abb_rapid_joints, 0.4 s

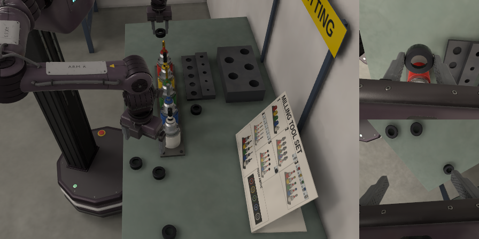R joints 96 66 -108 100 -78 1 45, 454 -358 311, -1 0 -100, 98 -20 -1, 110. L joints 60 86 -102 118 -52 -20 43, 281 369 170, 0 0 -100, 95 32 0, 49. Torso joints 926. Base. Camera 718 -923 1174, -16 61 -78, 97 25 -1
T_ROB_R: MoveAbsJ [96.5,66.4,-107.8,100.0,-78.2,0.6,44.8], vmax, fine, tool0;
T_ROB_R: g_MoveTo 110.0;
T_ROB_L: MoveAbsJ [59.9,86.2,-102.3,117.6,-51.7,-20.1,43.3], vmax, fine, tool0;
T_ROB_L: g_MoveTo 48.8;
Set_torso [926.0];
Set_base [0.0,0.0,0.0];

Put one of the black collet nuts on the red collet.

T_ROB_L: MoveAbsJ [66.6,83.9,-92.7,127.1,-70.2,-17.5,90.0], vmax, fine, tool0;
T_ROB_L: g_MoveTo 38.8;
Set_base [0.0,0.1,0.0];
